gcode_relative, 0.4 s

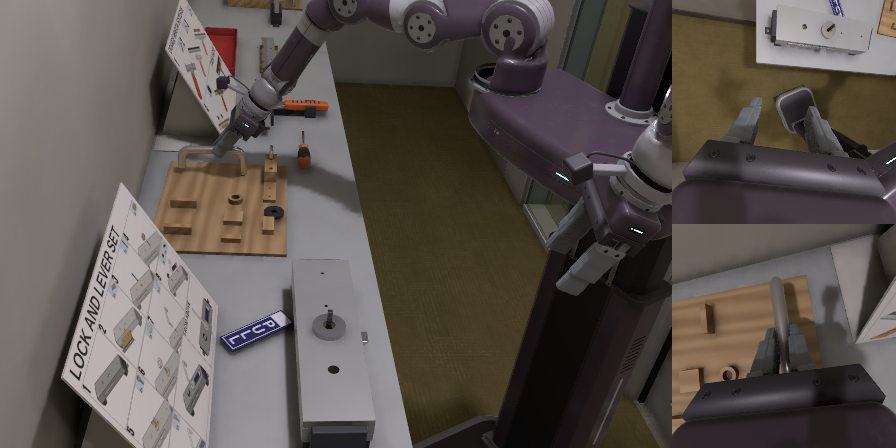R 413 -679 77, 52 -27 -81, -45 -89 1, 18. L 348 252 381, 22 -29 -93, -53 -84 14, 60. Base. Camera 969 685 879, -46 -69 -56, -86 50 8

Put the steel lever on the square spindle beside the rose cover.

T1 G91 G1 X0.1 Y-0.5 Z5.0 A0.0 B0.0 C0.0 S0.0
